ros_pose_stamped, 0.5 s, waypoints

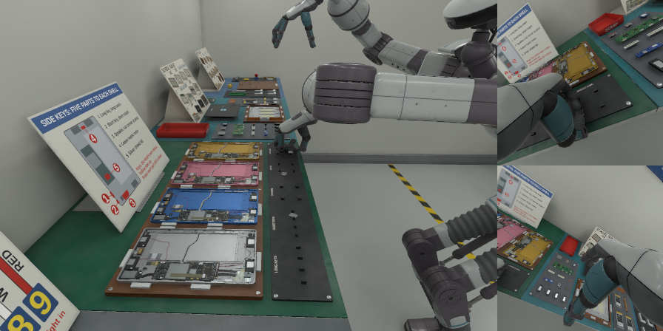R 648 -418 360, 0 0 -100, 100 0 0, 119, tips 21 -14 152, 30 130 154, 6 130 155. L 651 -143 0, -1 -4 -100, -99 -17 2, 5, tips 24 -39 133, 27 -76 136, 9 -54 92. Base. Camera 693 970 444, 9 -91 -41, -100 -10 -1
right_pose: {position: {x: 0.6484, y: -0.4183, z: 0.3599}, orientation: {x: -0.707, y: -0.707, z: 0.000, w: 0.000}}
right_gripper: {position: 0.1190}
right_thumb: {thumb_x: 0.0213, thumb_y: -0.0136, thumb_z: 0.1519}
right_index: {index_x: 0.0299, index_y: 0.1296, index_z: 0.1536}
right_middle: {middle_x: 0.0057, middle_y: 0.1303, middle_z: 0.1545}
left_pose: {position: {x: 0.6514, y: -0.1430, z: -0.0002}, orientation: {x: 0.764, y: -0.645, z: 0.008, w: 0.019}}
left_gripper: {position: 0.0052}
left_thumb: {thumb_x: 0.0242, thumb_y: -0.0394, thumb_z: 0.1332}
left_index: {index_x: 0.0266, index_y: -0.0757, index_z: 0.1357}
left_middle: {middle_x: 0.0088, middle_y: -0.0543, middle_z: 0.0923}
base: {forward: 0.0000, left: 0.0000, turn_left: 0.000}

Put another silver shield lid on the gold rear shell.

right_pose: {position: {x: 0.6485, y: -0.4184, z: 0.3598}, orientation: {x: -0.707, y: -0.707, z: 0.000, w: 0.000}}
left_gripper: {position: 0.0000}
left_thumb: {thumb_x: 0.0241, thumb_y: -0.0422, thumb_z: 0.1326}
left_index: {index_x: 0.0272, index_y: -0.0696, index_z: 0.1350}
left_middle: {middle_x: 0.0088, middle_y: -0.0541, middle_z: 0.0917}
base: {forward: -0.0001, left: 0.0000, turn_left: 0.000}
